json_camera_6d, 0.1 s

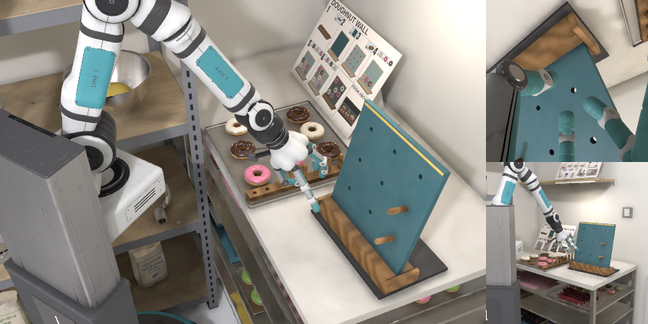R 168 33 1433, 57 56 60, 76 -64 -12, 38, tips 0 -27 146, 113 -37 129, 16 22 147, -16 22 147, -112 -36 130. Base. Camera 1146, -3 -75 -66
{"arm": {"position": [0.168, 0.033, 1.433], "rotation": [-0.323, -0.523, 0.789, 0.755, -0.645, -0.118], "gripper": 0.038, "thumb": [0.000, -0.027, 0.146], "index": [0.113, -0.037, 0.129], "middle": [0.016, 0.022, 0.147], "ring": [-0.016, 0.022, 0.147], "little": [-0.112, -0.036, 0.130]}, "base": [0.000, 0.000, 0.000]}

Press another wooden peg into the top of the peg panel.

{"arm": {"position": [0.146, 0.018, 1.472], "rotation": [-0.345, -0.525, 0.778, 0.832, -0.554, -0.005], "gripper": 0.038, "thumb": [0.000, -0.027, 0.146], "index": [0.112, -0.036, 0.130], "middle": [0.015, 0.021, 0.147], "ring": [-0.016, 0.022, 0.147], "little": [-0.114, -0.037, 0.128]}, "base": [0.000, 0.000, 0.000]}
